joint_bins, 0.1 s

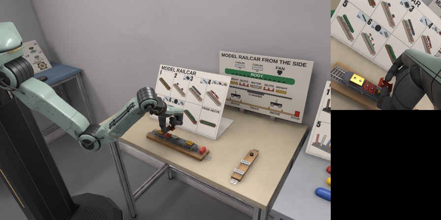R joints -6 35 97 34 -106 -42, 656 180 83, 0 3 -100, 42 91 2, 7, tips 22 37 129, 24 73 130, 8 54 76, -14 51 68. Torso joints 562. Base. Camera 976 -675 723, -32 80 -51, 95 30 -12

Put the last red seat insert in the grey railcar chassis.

130 133 115 128 134 121 0 128 128 128 128 128 128 128 128 128 128 128 128 128 128 128 128
